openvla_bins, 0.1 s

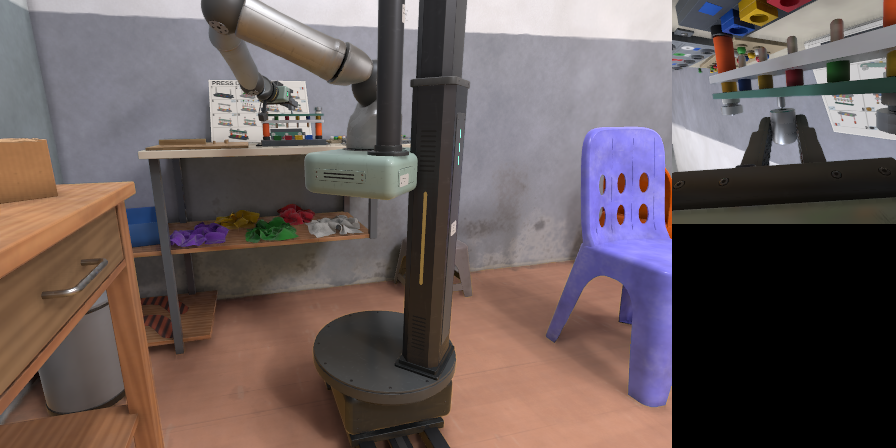R -165 -440 1368, 44 2 90, -89 -10 44, 25. Base. Camera 876, -1 -97 -26

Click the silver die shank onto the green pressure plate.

128 130 129 128 128 128 0 128 128 128
